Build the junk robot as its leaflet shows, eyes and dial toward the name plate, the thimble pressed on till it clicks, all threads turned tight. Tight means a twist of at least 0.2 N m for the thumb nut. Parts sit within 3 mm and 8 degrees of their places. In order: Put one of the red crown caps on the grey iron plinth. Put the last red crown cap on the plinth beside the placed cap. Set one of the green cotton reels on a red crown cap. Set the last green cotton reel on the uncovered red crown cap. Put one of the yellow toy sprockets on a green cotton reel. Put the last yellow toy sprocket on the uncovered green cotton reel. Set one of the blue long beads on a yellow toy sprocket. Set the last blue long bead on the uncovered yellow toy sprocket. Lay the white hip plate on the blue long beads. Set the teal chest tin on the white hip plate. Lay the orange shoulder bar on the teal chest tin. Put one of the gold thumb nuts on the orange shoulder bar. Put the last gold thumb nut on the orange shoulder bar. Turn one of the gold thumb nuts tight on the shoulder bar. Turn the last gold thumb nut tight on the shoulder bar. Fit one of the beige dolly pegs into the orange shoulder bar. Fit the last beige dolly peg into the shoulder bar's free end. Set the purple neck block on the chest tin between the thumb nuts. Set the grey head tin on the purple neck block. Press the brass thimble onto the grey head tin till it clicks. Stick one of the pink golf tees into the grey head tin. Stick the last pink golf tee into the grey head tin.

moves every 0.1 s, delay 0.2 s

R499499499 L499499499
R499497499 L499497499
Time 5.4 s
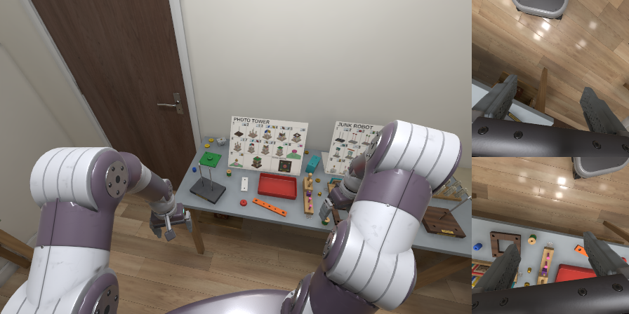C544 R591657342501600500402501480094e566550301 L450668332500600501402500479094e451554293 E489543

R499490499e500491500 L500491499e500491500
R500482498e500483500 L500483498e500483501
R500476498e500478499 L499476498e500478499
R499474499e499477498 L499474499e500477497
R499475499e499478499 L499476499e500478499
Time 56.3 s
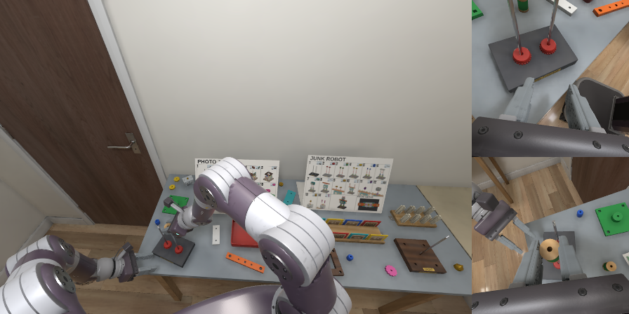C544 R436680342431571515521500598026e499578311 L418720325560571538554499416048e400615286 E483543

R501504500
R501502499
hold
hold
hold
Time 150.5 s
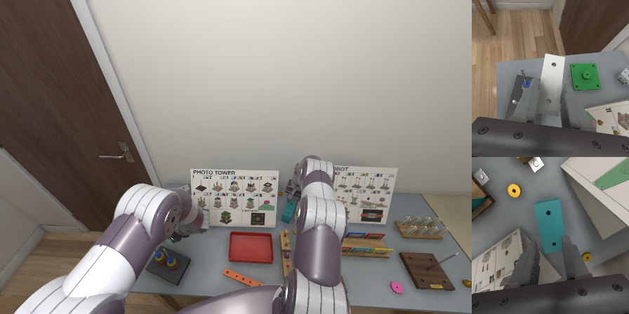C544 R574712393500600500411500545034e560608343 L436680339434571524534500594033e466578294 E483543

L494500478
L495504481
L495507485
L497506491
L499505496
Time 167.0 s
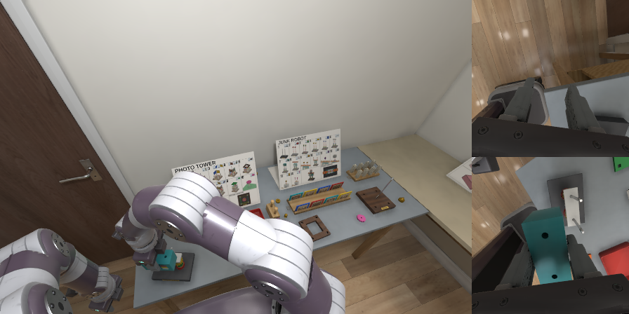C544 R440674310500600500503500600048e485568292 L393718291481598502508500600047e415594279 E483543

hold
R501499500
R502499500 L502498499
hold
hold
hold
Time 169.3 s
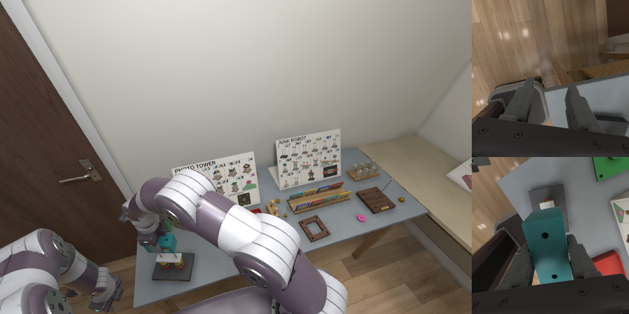C544 R435678326500600500503500600048e482576301 L393718291481598502508500600047e415594279 E483543

hold
R502502499
R503504499
R502505499
R502504500
hold
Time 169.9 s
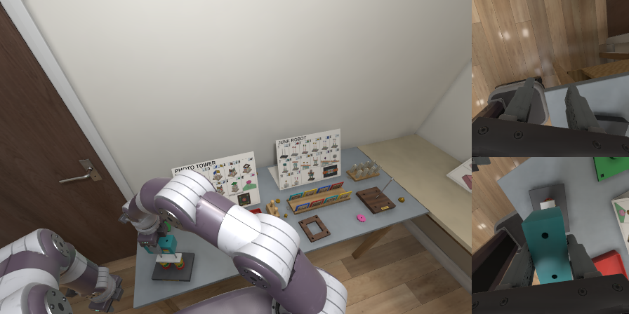C544 R436679325500600500503500600048e482577301 L393718291481598502508500600047e415594279 E483543

hold
R501499499
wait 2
R500502499
R500505499
R500505499500501500500
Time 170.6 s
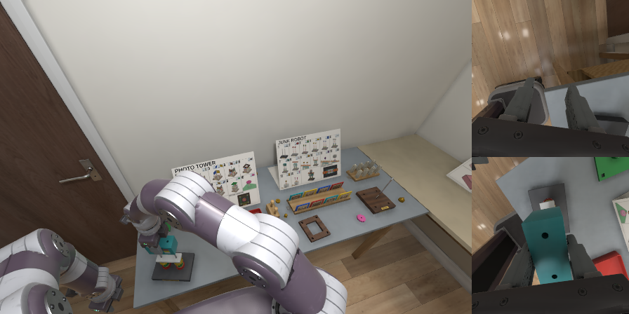C544 R436681326500600500503500600048e481578301 L393718291481598502508500600047e415594279 E483543

R500504500
R501502500
R503501499
R504501499
R504500499
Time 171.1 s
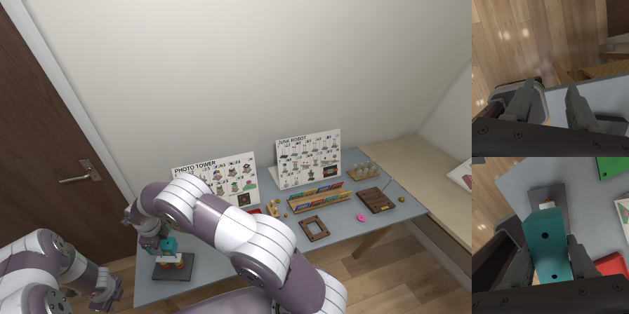C544 R435684326500600500503500600048e480580301 L393718291481598502508500600047e414594279 E483543

R502500499
R501501499
hold
hold
R501499500
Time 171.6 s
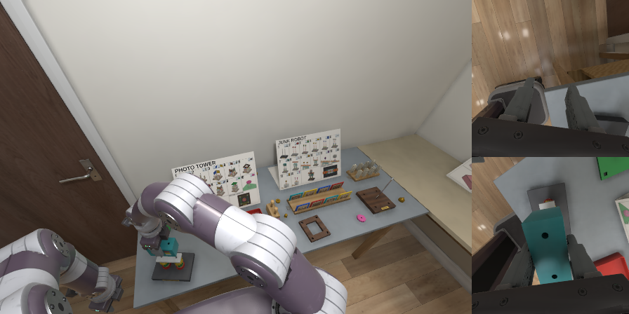C544 R436685325500600500504500600048e480580301 L393718291481598502508500600047e415594279 E483543

hold
R501500499
R501507499
R501516499
R501525499500499500500
R502529499
R502526499
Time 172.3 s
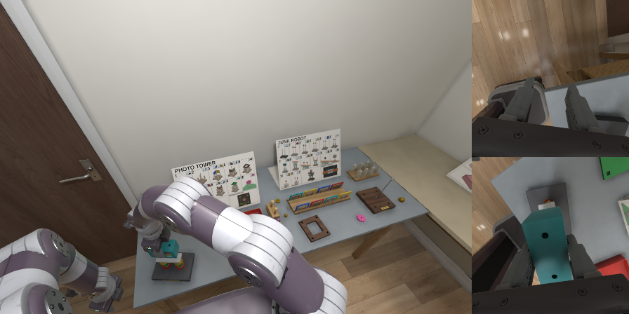C544 R435690326500600500503500600048e479583302 L393718291481598502508500600047e415594279 E483543

R502519499
R501511499
R501505499
R501501499
hold
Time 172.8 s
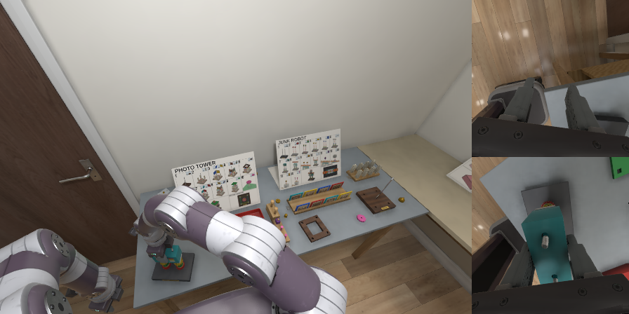C544 R436701325500600500503500600048e476592303 L393718291481598502508500600047e415594279 E483543

hold
R501500499500500500513
hold
hold
hold
hold
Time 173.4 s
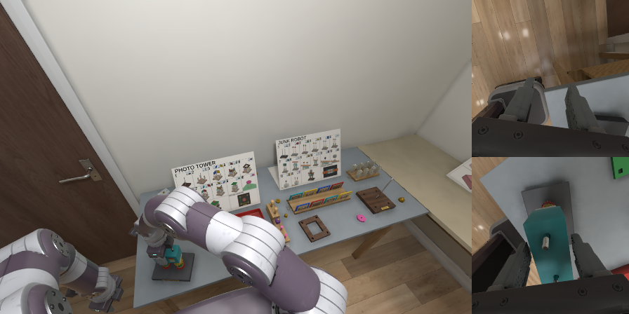C544 R436702325500600500503500600061e476593304 L393718291481598502508500600047e415594279 E483543

hold
R502492499 L513500501
R501485499 L526501503
R502475500 L539502505500500499500
R504469501 L549503506499499498500
R512468508 L554503507499499497500
R523473516 L554503507500499497500
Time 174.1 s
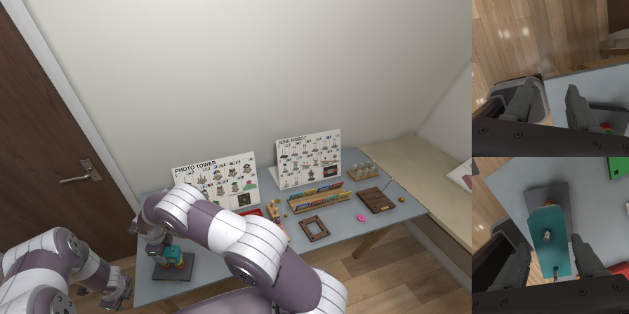C544 R436696326500600500503500600061e478588303 L403719293481598502508500600047e422594281 E483543

R534483523 L554503508500499497500
R540494527 L554503508500499497500
R543501530 L554504510
R544503530 L554504512500499497500
R544504530500500500500 L553503514
